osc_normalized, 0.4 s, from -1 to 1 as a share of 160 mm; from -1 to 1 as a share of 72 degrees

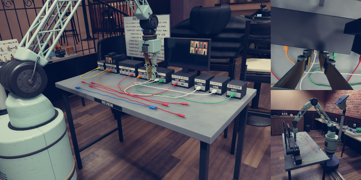R 787 -33 47, 0 0 -100, -1 -100 0, 24. Base. Camera -251 -874 466, 67 65 -36, 67 -74 -8

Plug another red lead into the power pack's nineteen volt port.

[-0.243, 0.208, 0.155, 0.000, -0.001, 0.040, 0.36, 0.000, 0.000, 0.000]
